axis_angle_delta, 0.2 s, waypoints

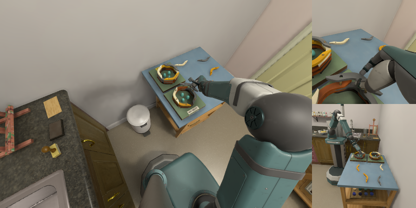R 397 527 107, -18 40 -90, 91 41 0, 4, tips 15 34 124, 15 61 126, 7 44 69. Base. Head 62 63. Camera -30 229 740, 21 40 -89, 88 -47 0

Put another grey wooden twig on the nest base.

position: 0.0 0.0 -0.7; rotation: 0.34 0.47 0.81 0.3; gripper: 0.0; thumb: 0.0 0.4 -0.1; index: 0.0 -0.3 -0.1; middle: 0.0 0.0 0.1
base: 0.0 0.0 0.0
